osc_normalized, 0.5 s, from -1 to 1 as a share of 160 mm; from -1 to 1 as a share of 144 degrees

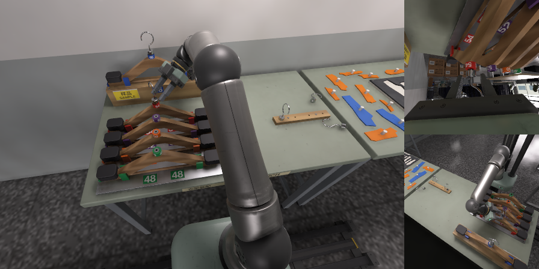R 573 215 176, -45 70 -56, -83 -55 -2, 40. Base. Camera 7 138 627, 61 -10 -79, -16 -99 0

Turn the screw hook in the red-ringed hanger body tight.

[0.075, -0.163, 0.465, -0.043, -0.149, 0.061, 0.17, 0.000, 0.000, 0.000]
